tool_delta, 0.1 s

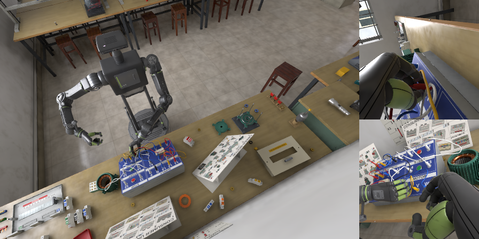R -593 1049 481, 85 44 28, 32 -3 -95, 12, tips 17 28 106, 17 66 108, 6 43 74, -10 40 66, -22 40 60. L -370 1158 389, 7 54 -84, 100 -5 5, 0, tips 14 -42 124, 22 -60 126, 5 -48 125, -13 -48 122, -27 -50 109. Base. Camera 2018, -4 86 51, 100 4 0

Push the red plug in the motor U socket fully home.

R500500500500500500499t500500500i500500499m500500500r500500500l500500500 L500500500500500500500t501503498i499500498m499488501r500488500l498490501 B500500500
